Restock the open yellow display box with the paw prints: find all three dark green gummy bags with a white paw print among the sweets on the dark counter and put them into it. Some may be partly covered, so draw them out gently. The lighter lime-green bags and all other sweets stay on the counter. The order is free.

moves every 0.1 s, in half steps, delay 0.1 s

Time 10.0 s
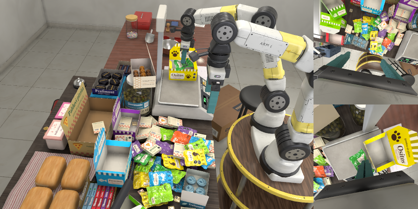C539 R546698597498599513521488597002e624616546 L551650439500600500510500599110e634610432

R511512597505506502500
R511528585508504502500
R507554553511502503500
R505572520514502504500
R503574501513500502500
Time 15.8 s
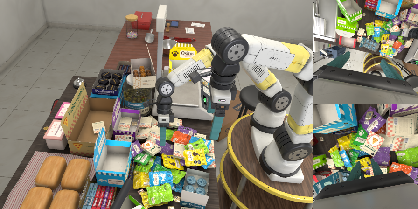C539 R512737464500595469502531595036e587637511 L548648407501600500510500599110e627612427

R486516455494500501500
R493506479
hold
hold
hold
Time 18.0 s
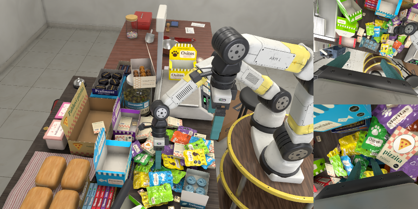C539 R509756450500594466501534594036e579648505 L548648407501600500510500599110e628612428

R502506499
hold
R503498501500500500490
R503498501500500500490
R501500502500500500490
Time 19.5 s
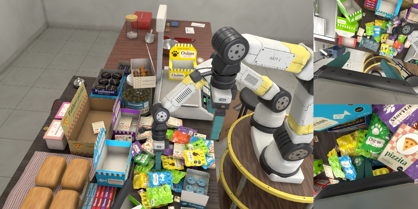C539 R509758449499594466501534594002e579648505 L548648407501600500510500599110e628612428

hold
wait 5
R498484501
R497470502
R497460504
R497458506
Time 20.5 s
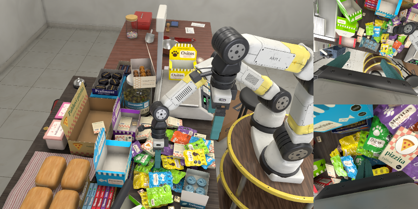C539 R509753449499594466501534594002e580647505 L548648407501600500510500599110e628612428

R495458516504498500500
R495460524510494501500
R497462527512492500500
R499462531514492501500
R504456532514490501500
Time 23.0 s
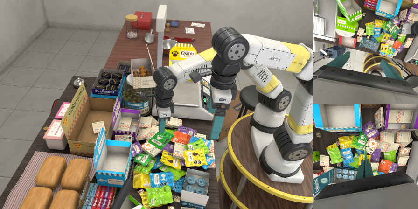C539 R512713465500600500489500599002e593634500 L548648407501600500510500599110e628612428

hold
hold
hold
hold
hold
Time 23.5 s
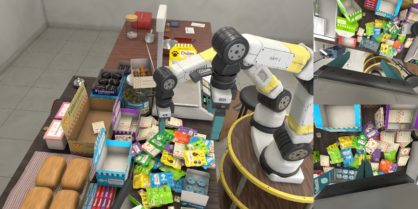C539 R512713465500600500489500599002e593634500 L548648407501600500510500599110e628612428

hold
hold
hold
hold
hold
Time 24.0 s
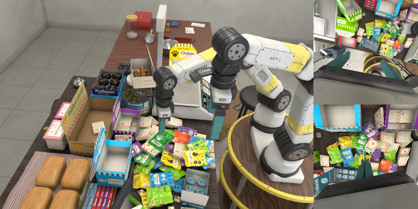C539 R512713465500600500489500599002e593634500 L548648407501600500510500599110e628612428

hold
hold
hold
hold
hold
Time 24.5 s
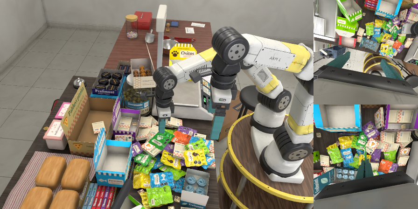C539 R512713465500600500489500599002e593634500 L548648407501600500510500599110e628612428

hold
hold
hold
hold
hold
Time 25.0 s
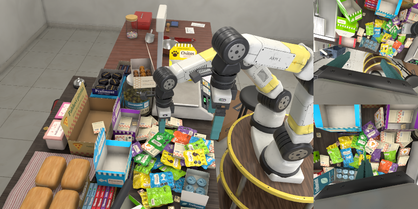C539 R512713465500600500489500599002e593634500 L548648407501600500510500599110e628612428

hold
R508492518
R514484538500502500500
R522474563
R527470581500502500500e532466537
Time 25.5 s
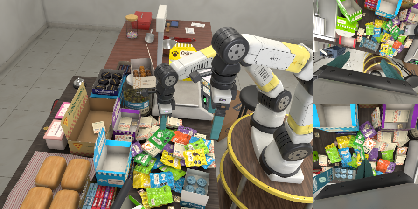C539 R514710473499600500490500599002e597630504 L548648407501600500510500599110e628612428

R531466593499504498500
R535464595
R534462598502504499500
R534462598
R533464596500504500500
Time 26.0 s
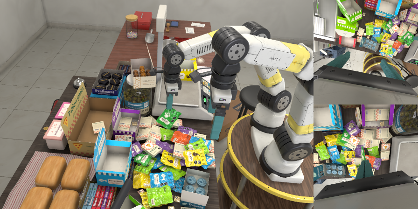C539 R523699501500600500493500600002e609620517 L548648407501600500510500599110e627612428

R533464596
R533464596500504500500
R533464596
R533462596502504499500
R533462596
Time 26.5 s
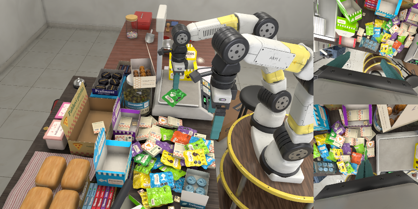C539 R531691524499600500496500600002e619615528 L548648407501600500510500599110e627612428

R532466597502504499500
R532468597
R528472599500502500500
R526480603500504500500
R522488605
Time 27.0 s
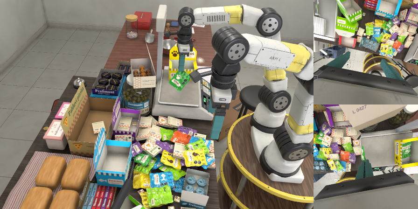C539 R538683552500600500499500600002e626614536 L548648407501600500510500599110e627612428

R519492604
R518494605500502500500
R518496605
R518496605500502500500
R518496605
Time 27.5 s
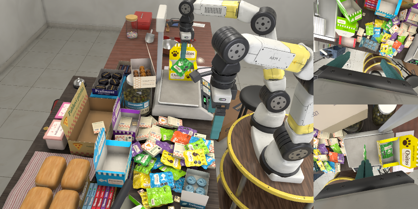C539 R543682580500600499500501600002e623616543 L548648407501600500510500599110e627612428

R518496605502502499500
R518500602503504501500
R517518591
R514538575
R508562543
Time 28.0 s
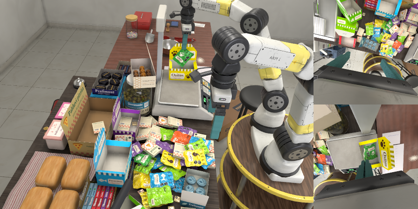C539 R547686606500600500502500600002e616621552 L548647407501600500510500599110e627612428

R503580514
R501582502503500501500e488504495
R501578502504500500500
R503564505512500500500
R503550510516500500500
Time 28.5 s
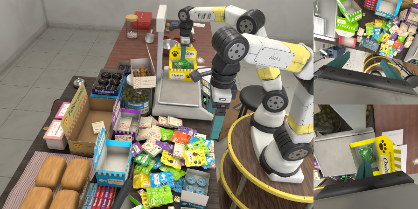C539 R547708609500600505502495600002e614622552 L548647407501600500510500599110e627612428

R502542512519500501500
R502540512519500501500
R502540512519500501500
R502538512518500499500
R501536511516500500500
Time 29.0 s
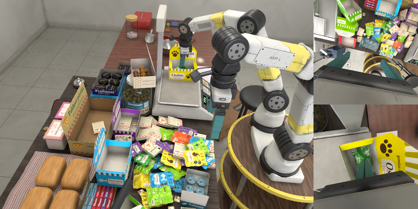C539 R547719613501598520502480598002e613622549 L548647407501600500510500599110e627612428

R503530510513500499524
R503516505509500500500
R503502501
hold
hold
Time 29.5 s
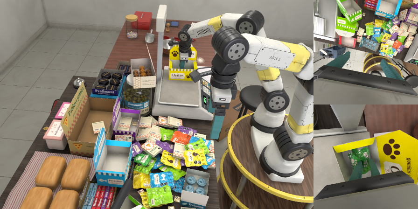C539 R547723614501596527502473596026e612622547 L548647407501600500510500599110e627612428

hold
hold
hold
hold
hold
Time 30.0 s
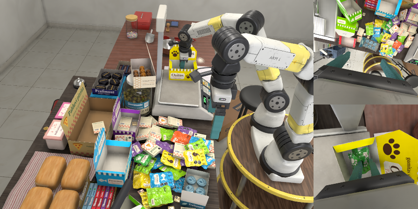C539 R547723614501596527502473596026e612622547 L548647407501600500510500599110e627612428

hold
hold
hold
hold
R501500497
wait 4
R503480494
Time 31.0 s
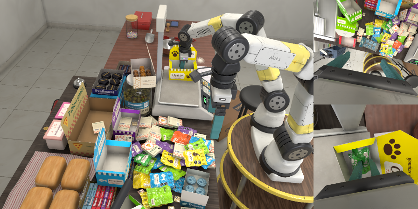C539 R547723614501596527502473596026e612622547 L548647407501600500510500599110e627612428

R503460489
R503434480
R501420469500500500503
R496428445497496499500
R493450422496490497505
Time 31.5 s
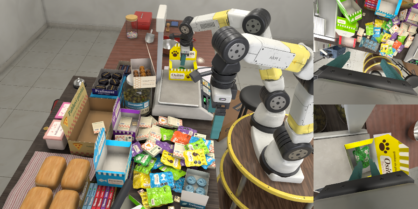C539 R546706606500596526501474596026e619618543 L548647407501600500510500599110e627612428

R489478403496484497500
R487498395495480498503
R487506395492480498500
R486508393492480498500
R486508393493480499500
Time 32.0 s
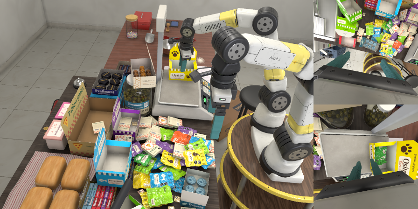C539 R542705578498598521483479596034e625614538 L548648407501600500510500599110e627612428

R486508393493480499505
R486508393493480499500
R486510393495480498500
R482510395496480500500
R479514397497480502503
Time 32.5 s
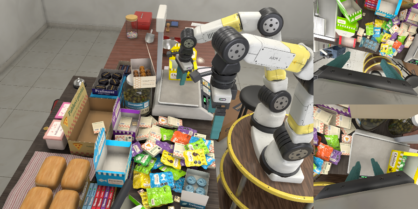C539 R538708549495599516465483592039e625613533 L548648407501600500510500599110e627612428

R477518398498480505500
R475522399501480506500
R471526404502480508500e473508460
R467530404505480509500
R465530405506480510500
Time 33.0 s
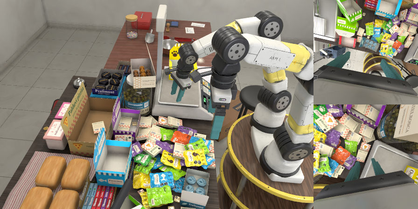C539 R530714521487598516449479584042e620615524 L548648407501600500510500599110e627612428

R466530407506480510500
R466532407508480509500
R465532409508482509500
R464532408508482509500
R466530407509480509500
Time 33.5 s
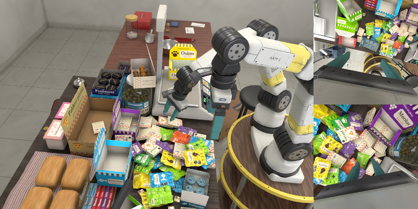C539 R520723495475595520437469571042e611620510 L548648407501600500510500599110e627612428

R466530407510480510500
R465530409510480510500
R465532409509482509500
R465532409509482509500
R466530411509482509500
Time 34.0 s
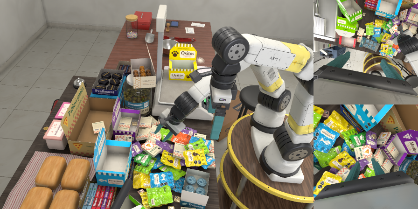C539 R509733467463590524428456554042e602630492 L548648407501600500510500599110e628612428

R470526418509484509500
R476520438508488507500
R485514458506490506500
R493506479
hold
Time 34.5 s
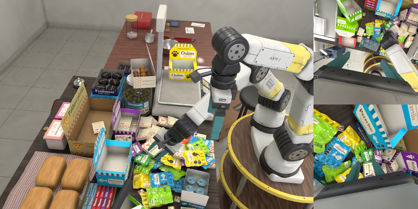C539 R504738454457587526426450545042e599639480 L548648407501600500510500599110e628612428

hold
R502498503500500500500
hold
R501500502
R498510505
R491522509
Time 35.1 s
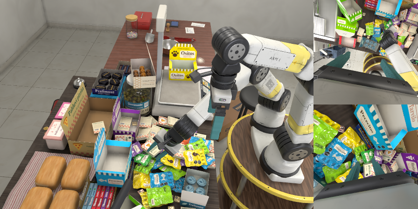C539 R503738454457587526426450545042e598639480 L548648407501600500510500599110e628612428

R486538515
R480548518
R479550519
R479542516
R485532513
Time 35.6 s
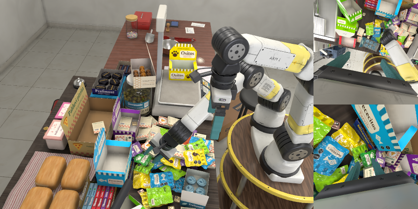C539 R498750458457587526426450545042e592646478 L548648407501600500510500599110e628612428

R491522509
R497512506
hold
hold
R503498501500498500460
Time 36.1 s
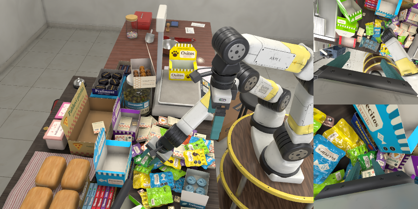C539 R496754459457587526426450545042e590648478 L548648407501600500510500599110e628612428

R503498501500500500460
R502498503500500500460
hold
R501498502500500500468
hold
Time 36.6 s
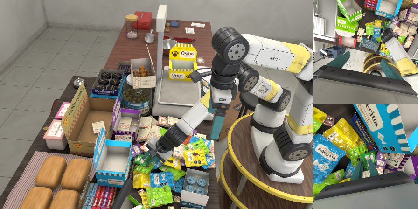C539 R496754459457587526425450544002e590648478 L548648407501600500510500599110e628612428

hold
hold
hold
hold
hold
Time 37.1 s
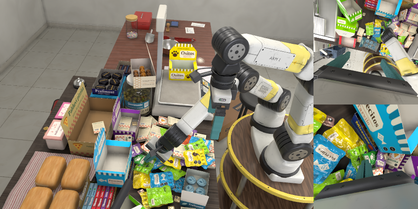C539 R496754459457587526425450544002e590648478 L548648407501600500510500599110e628612428

hold
hold
hold
hold
hold
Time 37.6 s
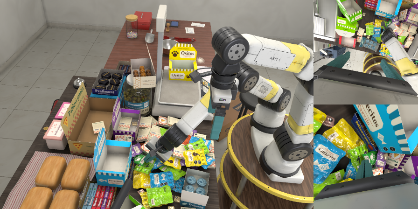C539 R496754459457587526425450544002e590648478 L548648407501600500510500599110e628612428

R502498503
hold
hold
R504498503
hold
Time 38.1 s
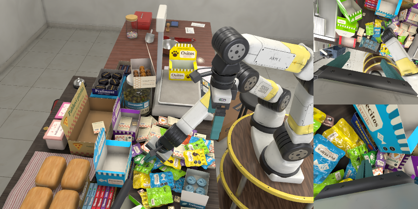C539 R496754460457587526425450544002e590648478 L548648407501600500510500599110e628612428

hold
R501496490
R501494477
R502494471
R501494469
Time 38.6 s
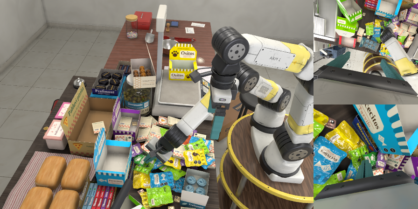C539 R496754456458587526425450544002e590649477 L548648407501600500510500599110e628612428

R500492468498500501500
R503490469497500499500
R504480479494500494500
R503470489490500487500
R504464500487500482500
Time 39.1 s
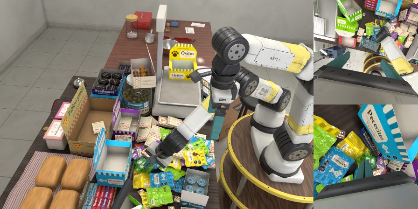C539 R496750449460589524424453546002e589651477 L548648407501600500510500599110e628612428

R506462506487500482500
R505458509487500482500
R505454509489500481500
R504440516488500479500
R504428523488500479500
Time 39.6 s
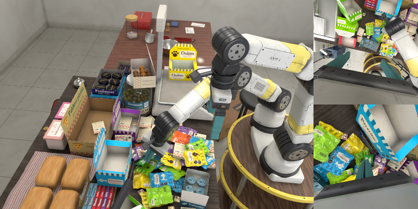C539 R497739450477596514418473550002e584649488 L548648407501600500510500599110e628612428

R503418530487500482500
R504416532490500483500
R504416532490500483500
R503420530490500483500
R505434525491500484500
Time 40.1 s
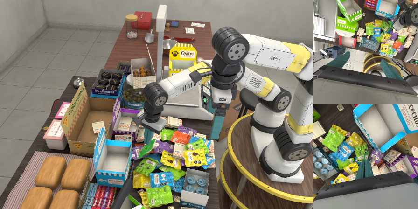C539 R497717458493600503415492552002e579651496 L548648407501600500510500599110e628612428

R505454520494500490500
R504478511
R505492504499500498500
hold
hold
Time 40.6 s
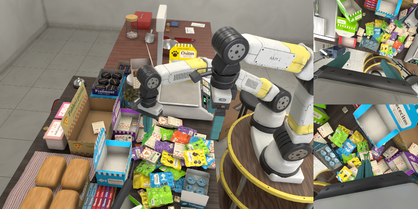C539 R497709461500600500414500552002e577654497 L548648407501600500510500599110e628612428

hold
hold
hold
hold
hold
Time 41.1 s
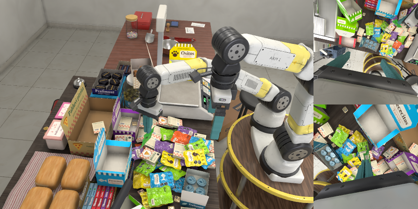C539 R497709461500600500414500552001e577654497 L548648407501600500510500599110e628612428

hold
hold
hold
hold
hold
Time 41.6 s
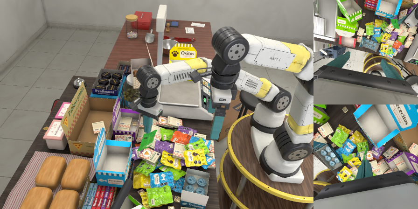C539 R497709461500600500414500552001e577654497 L548648407501600500510500599110e628612428

hold
hold
hold
hold
hold
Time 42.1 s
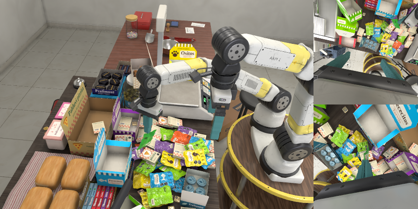C539 R497709461500600500414500552000e577654497 L548648407501600500510500599110e628612428

hold
hold
hold
hold
hold
